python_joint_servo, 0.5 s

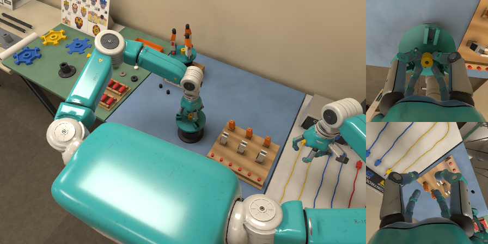R joints 79 95 -68 120 105 -88 -46, 370 -386 224, 0 1 -100, 0 100 1, 46, tips 0 -30 123, 29 0 123, 0 29 123, -29 0 123. L joints 102 35 -94 101 -79 71 39, 416 58 135, 1 2 -100, 72 -70 -1, 31, tips 0 23 123, 22 0 123, 0 -22 123, -22 0 123. Torso joints 435. Base. Camera -127 -173 932, 51 25 -82, 42 -91 -2
right.servo_j([1.380, 1.655, -1.188, 2.100, 1.840, -1.531, -0.806])
right.gripper.move(0.046)
right.move_thumb(0.000, -0.030, 0.123)
right.move_index(0.029, 0.000, 0.123)
right.move_middle(0.000, 0.029, 0.123)
right.move_ring(-0.029, 0.000, 0.123)
left.servo_j([1.781, 0.607, -1.643, 1.754, -1.375, 1.242, 0.672])
left.gripper.move(0.031)
left.move_thumb(0.000, 0.023, 0.123)
left.move_index(0.022, 0.000, 0.123)
left.move_middle(0.000, -0.022, 0.123)
left.move_ring(-0.022, 0.000, 0.123)
torso.move(0.435)
base.move(0.000, 0.000, 0.000)

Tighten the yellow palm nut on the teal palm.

right.servo_j([1.378, 1.655, -1.188, 2.101, 1.838, -1.529, -0.806])
right.move_index(0.030, 0.000, 0.123)
right.move_middle(0.000, 0.030, 0.123)
right.move_ring(-0.030, 0.000, 0.123)
left.servo_j([1.845, 0.600, -1.725, 1.757, -1.322, 1.168, 1.763])
left.gripper.move(0.032)
left.move_thumb(0.000, 0.022, 0.123)
base.move(0.000, 0.000, -0.001)
